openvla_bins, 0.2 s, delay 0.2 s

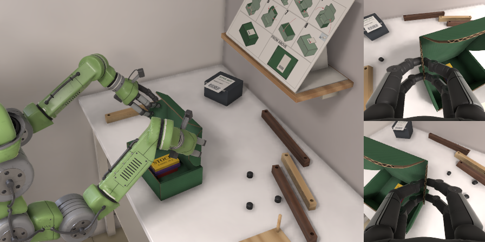R 36 76 1492, 37 17 91, 86 30 -40, 0, tips 19 -3 143, 18 9 145, -18 6 144, -18 -6 146. L -94 -43 1652, 73 50 47, 11 58 -80, 0, tips 19 2 143, 18 -11 146, -18 -7 144, -18 5 145. Base. Camera 1125, 0 -81 -59

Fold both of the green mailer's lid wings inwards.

129 128 128 128 127 126 0 128 118 134 128 148 138 128 144 138 128 110 139 128 128 129 128 129 129 0 128 138 134 128 107 139 128 112 137 128 146 139 128 128 128
